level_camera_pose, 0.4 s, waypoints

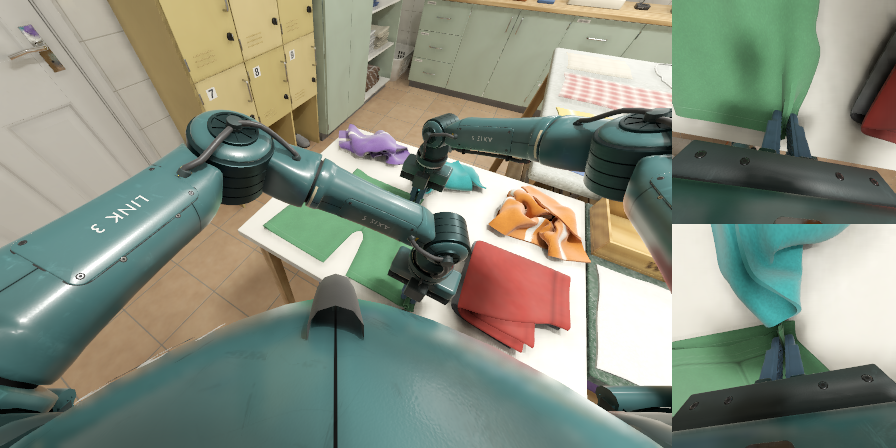R 223 495 481, -1 100 0, 85 1 -53, 6. L 156 498 204, 0 100 0, 85 0 -53, 10. Base. Head 0 52. Camera 1332, 0 78 62, 100 0 0
R556624370499600500585501447006 L539624301500600500585500447010 B500500500 E500500

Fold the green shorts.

R556622371499600500585500447004 L537618302500600499585500447005
